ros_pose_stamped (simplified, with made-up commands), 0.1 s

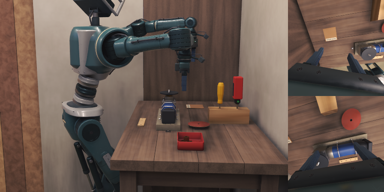R 392 -239 177, 0 1 -100, -50 -87 -1, 110. L 582 2 279, 0 -1 -100, -78 -62 0, 78. Base. Camera -504 -1701 448, 42 89 -18, 91 -42 0
right_pose: {position: {x: 0.3923, y: -0.2391, z: 0.1766}, orientation: {x: -0.966, y: 0.259, z: 0.001, w: 0.006}}
right_gripper: {position: 0.1097}
left_pose: {position: {x: 0.5819, y: 0.0017, z: 0.2787}, orientation: {x: 0.901, y: -0.435, z: 0.003, w: 0.003}}
left_gripper: {position: 0.0777}
base: {forward: 0.0000, left: 0.0000, turn_left: 0.000}

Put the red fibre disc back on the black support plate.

right_pose: {position: {x: 0.3978, y: -0.2957, z: 0.1606}, orientation: {x: -0.966, y: 0.259, z: -0.004, w: 0.005}}
left_pose: {position: {x: 0.5818, y: 0.0016, z: 0.2788}, orientation: {x: 0.901, y: -0.435, z: 0.003, w: 0.003}}
base: {forward: -0.0001, left: -0.0001, turn_left: 0.000}
